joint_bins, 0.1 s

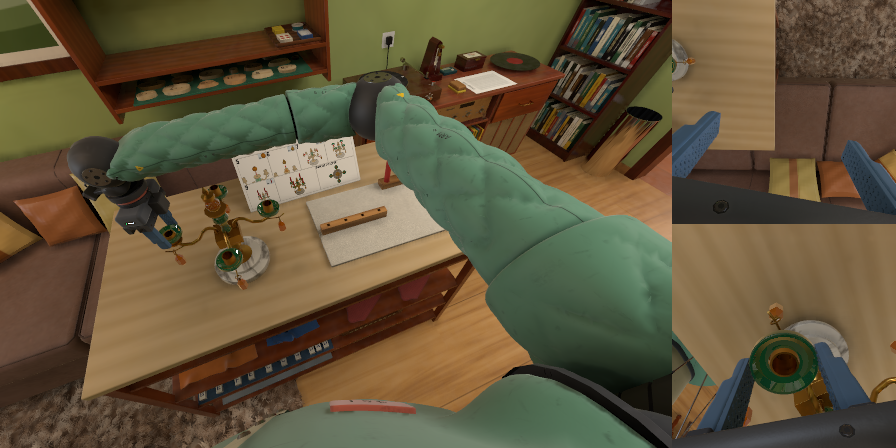R joints 85 -4 -95 94 -96 90 9, 585 281 207, 1 -3 -100, 100 -2 1, 55. L joints 20 110 -7 110 114 -95 16, 538 598 557, 0 0 -100, 0 100 0, 110. Torso joints 744. Base. Head -9 50. Camera 137 -61 703, 63 -8 -78, -16 -99 -3

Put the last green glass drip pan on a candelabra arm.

127 128 127 128 127 127 128 105 128 128 128 128 128 128 128 255 128 128 128 128 128 128
